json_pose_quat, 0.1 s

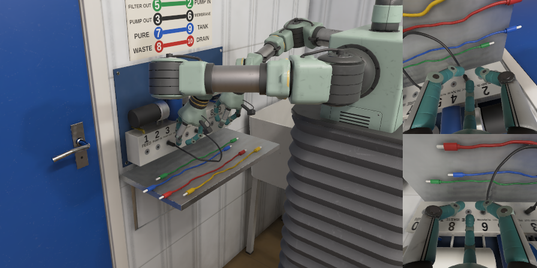R 552 -51 133, 43 -1 -90, 46 86 20, 24, tips 0 -20 147, 17 10 146, -17 10 147. L 553 168 133, 41 6 -91, -24 97 -4, 24, tips 0 20 146, 18 -10 147, -17 -10 147. Base. Camera -231 987 628, 60 -70 -39, -76 -65 -1
{"right": {"position": [0.552, -0.051, 0.133], "rotation": [0.213, 0.256, 0.942, 0.050], "gripper": 0.024, "thumb": [0.000, -0.020, 0.147], "index": [0.017, 0.010, 0.146], "middle": [-0.017, 0.010, 0.147]}, "left": {"position": [0.553, 0.168, 0.133], "rotation": [0.211, -0.121, 0.970, 0.004], "gripper": 0.024, "thumb": [0.000, 0.020, 0.146], "index": [0.018, -0.010, 0.147], "middle": [-0.017, -0.010, 0.147]}, "base": [0.000, 0.000, 0.000]}

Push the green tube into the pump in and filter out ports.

{"right": {"position": [0.553, -0.079, 0.134], "rotation": [0.164, 0.327, 0.930, 0.042], "index": [0.017, 0.010, 0.147]}, "left": {"position": [0.555, 0.184, 0.134], "rotation": [0.163, -0.223, 0.961, 0.002]}}
